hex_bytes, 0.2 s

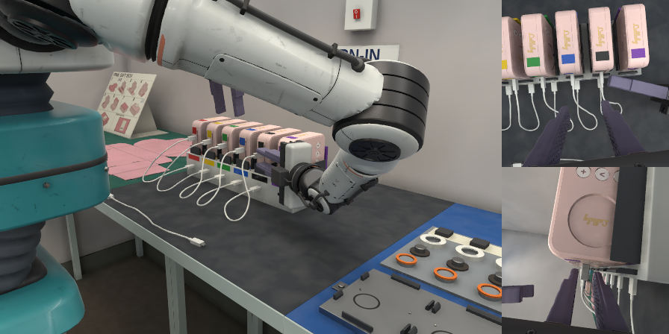R 28 232 874, -43 0 90, 0 100 -1, 23. L -49 120 892, 12 98 13, 73 1 -68, 50. Base. Camera 349, 0 28 96, 100 0 0

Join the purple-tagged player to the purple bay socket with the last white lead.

7A07EA6A877E85983FDA470E6C787884B7FD66AD43800800800
